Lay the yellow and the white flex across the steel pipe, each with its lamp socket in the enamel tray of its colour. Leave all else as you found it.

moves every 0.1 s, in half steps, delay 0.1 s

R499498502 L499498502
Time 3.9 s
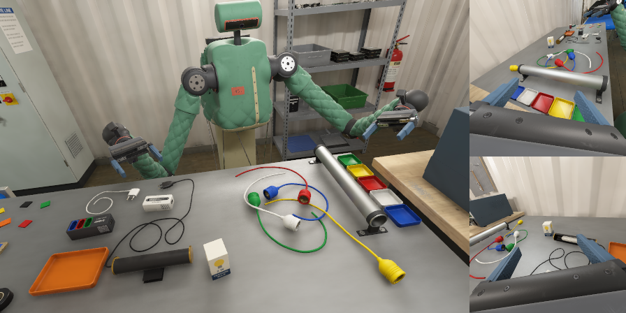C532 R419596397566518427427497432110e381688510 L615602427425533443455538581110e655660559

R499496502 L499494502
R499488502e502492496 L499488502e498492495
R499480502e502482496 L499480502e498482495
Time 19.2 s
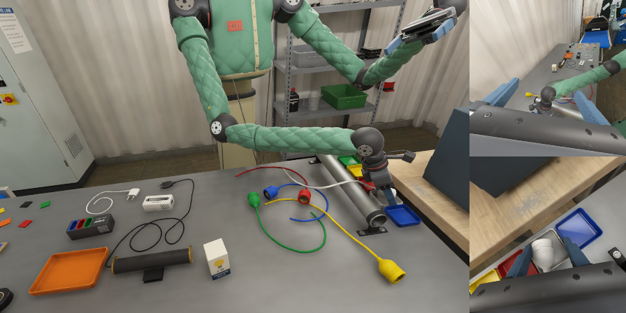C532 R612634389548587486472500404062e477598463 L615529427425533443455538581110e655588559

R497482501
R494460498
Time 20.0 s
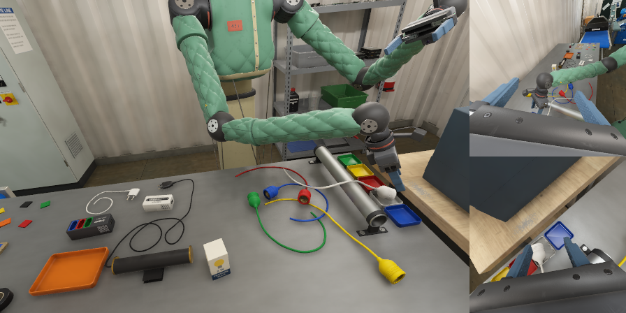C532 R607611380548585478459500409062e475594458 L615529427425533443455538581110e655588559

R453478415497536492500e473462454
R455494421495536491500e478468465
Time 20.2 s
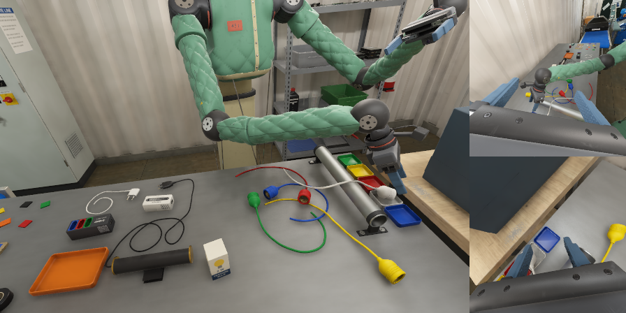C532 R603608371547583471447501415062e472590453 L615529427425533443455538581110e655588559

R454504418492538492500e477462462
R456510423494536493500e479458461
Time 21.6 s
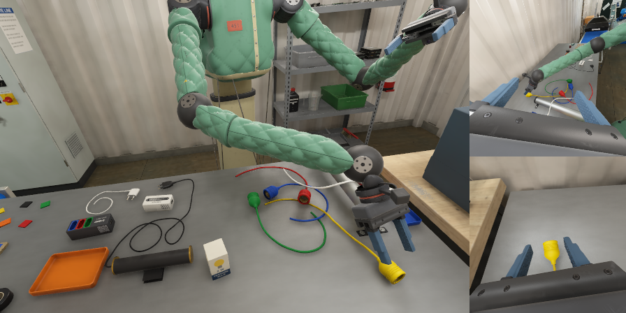C532 R580621329526574438408500462062e458565431 L615529427425533443455538581110e656588559

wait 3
R498496504
hold
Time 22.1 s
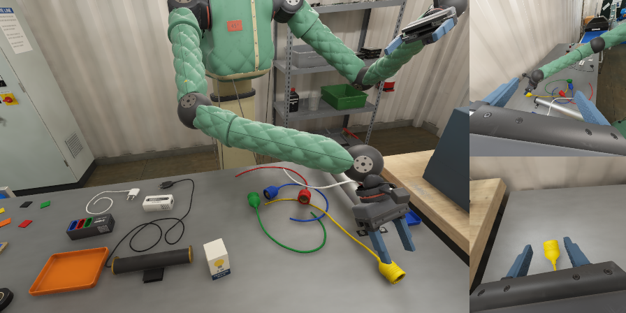C532 R580621329526574438408500462062e459565431 L615529427425533443455538581110e655588559

hold
R497496501
hold
R497500501
R499518497
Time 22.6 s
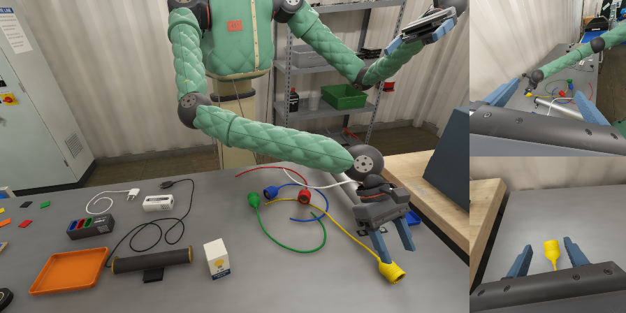C532 R580621329526574438408500462062e459565431 L615529427425533443455538581110e656588559

R500540494e543496505
R501552492498502499500e549488503
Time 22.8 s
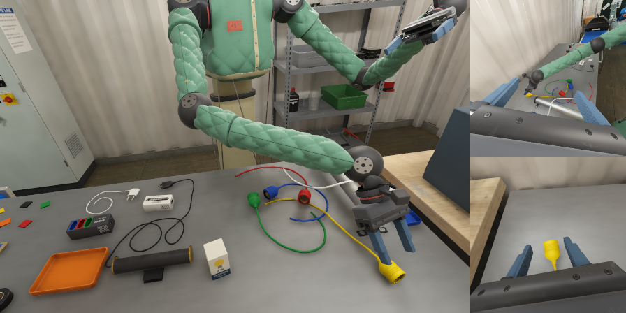C532 R580623329526575438408500462062e460565431 L615529427425533443455538581110e656588559

R498550488e552492506
R499542493
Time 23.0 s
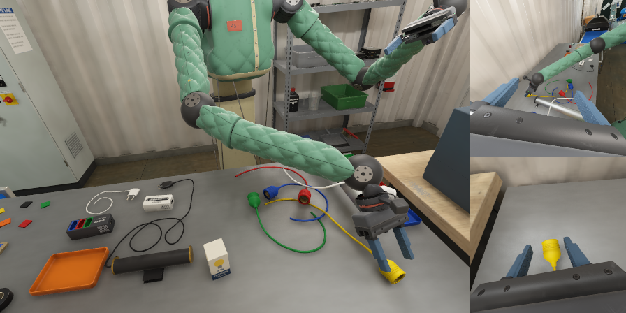C532 R581629328525574438407500462062e462564431 L615529427425533443455538581110e656588559

R497528497
R497512501
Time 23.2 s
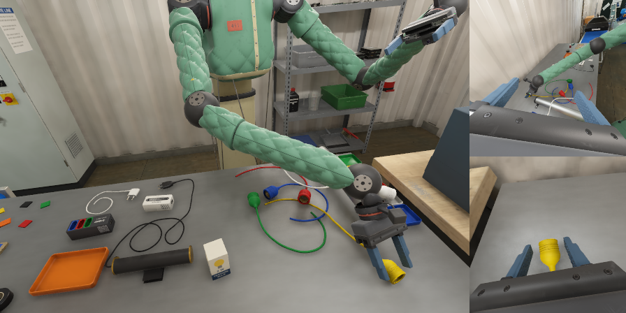C532 R581634326525574438407500463062e464565432 L615529427425533443455538581110e655588559

hold
hold
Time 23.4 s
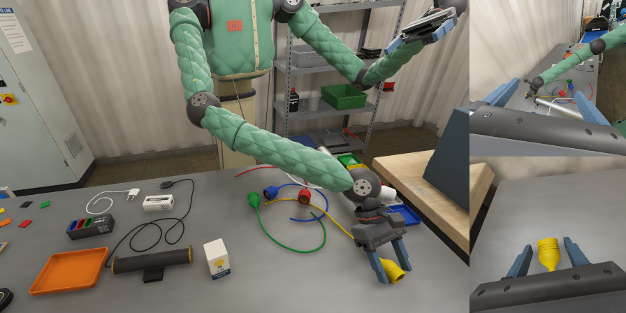C532 R581636326525574438407500462062e465565433 L615529427425533443455538581110e655588559

R497498501500500500468
hold
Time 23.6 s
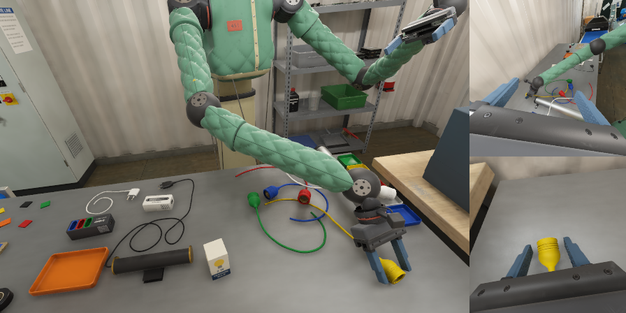C532 R581636326525574438407500462062e465565433 L615529427425533443455538581110e655588559

hold
hold
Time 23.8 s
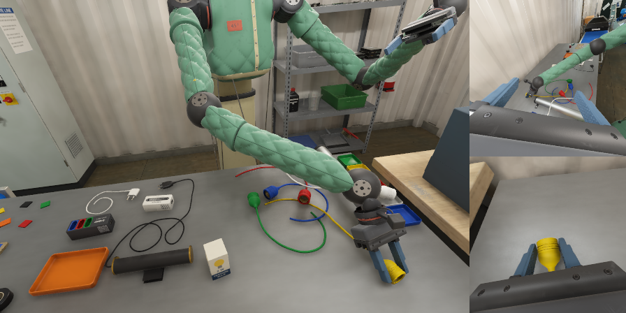C532 R581636326525574438407500462043e466565433 L615529427425533443455538581110e655588559

R497492503
R491472505
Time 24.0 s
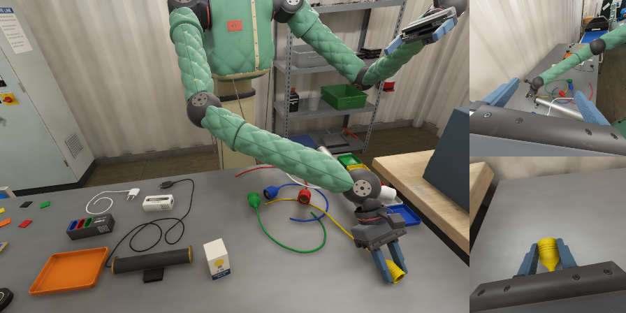C532 R581636326525574438407500462036e466565433 L615529427425533443455538581110e655588559

R486448507
R476426512500500500492
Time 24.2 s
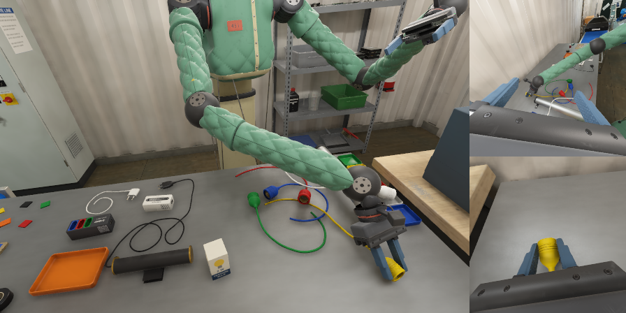C532 R580633326525574438407500463035e464565432 L615529427425533443455538581110e655588559

R469408517502498501500
R462398519502492501500
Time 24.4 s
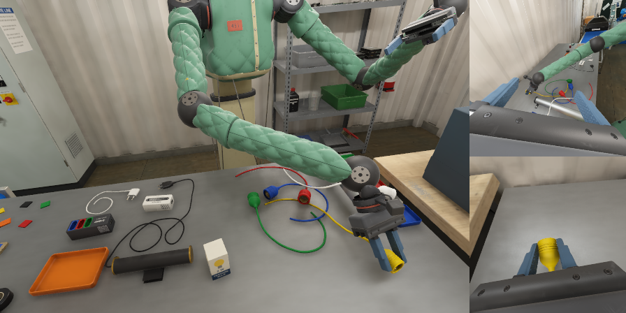C532 R577625328525574438407500462035e459563430 L615529427425533443455538581110e655588559

R461398521504486502500
R460400523504482502500
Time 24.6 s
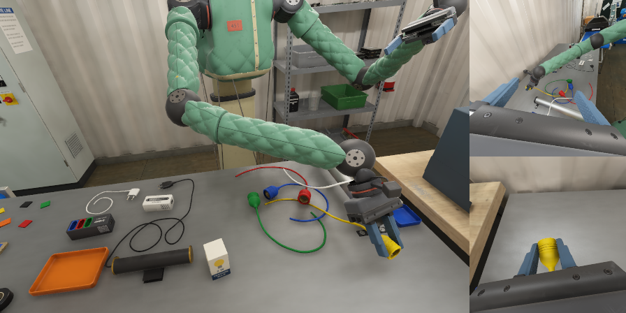C532 R574614330527574439409500459034e451560428 L615529427425533443455538581110e655588559

R462400523504478502500
R460400524504476502504
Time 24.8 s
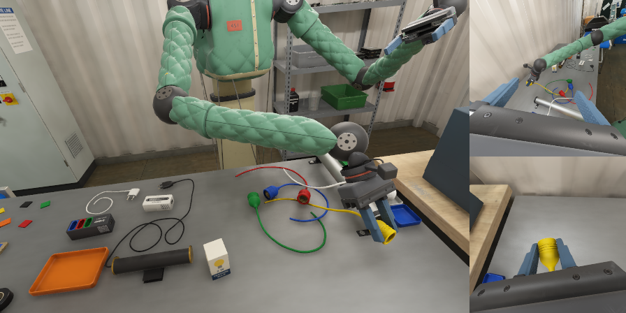C532 R570604332531575442412499453035e443557426 L615529427425533443455538581110e655588559

R460402529506476502500
R460402540506476502500e446452484
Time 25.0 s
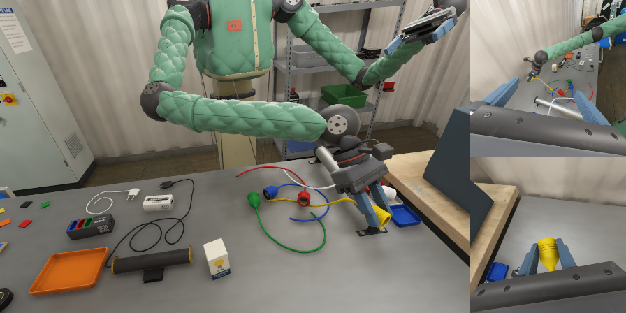C532 R566594335535576446416499445035e435553424 L615529427425533443455538581110e655588559

R463408554506474502500
R467422569506472502500
